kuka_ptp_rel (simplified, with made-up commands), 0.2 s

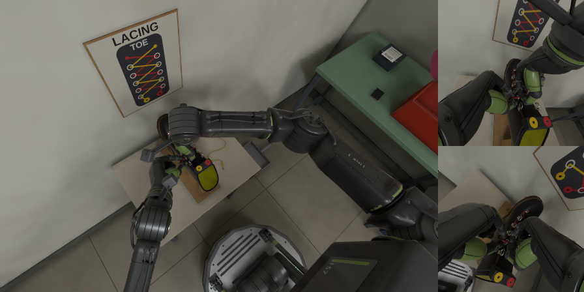R joints 84 2 -75 65 64 -101 56, 528 17 177, -42 -13 -90, 91 -4 -42, 0, tips 18 39 106, 20 51 108, 6 44 69, -10 40 61, -21 40 55. L joints 39 36 -40 112 45 -57 84, 526 47 178, 8 -81 -58, -98 -17 10, 0, tips 15 -38 124, 16 -56 126, 6 -44 68, -10 -41 60, -22 -40 54. Torso joints 236. Base. Camera 314 154 800, 27 -34 -90, -62 -78 11

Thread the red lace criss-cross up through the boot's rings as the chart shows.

R: SET_middle({middle_x 0.0, middle_y 0.0, middle_z -2.0})
R: SET_ring({ring_x 0.1, ring_y 0.0, ring_z -2.5})
R: SET_little({little_x -0.4, little_y -0.2, little_z -1.6})
L: GRIP(3.5)
L: SET_thumb({thumb_x -0.1, thumb_y 3.6, thumb_z 0.2})
L: SET_index({index_x -1.1, index_y -3.9, index_z 0.3})
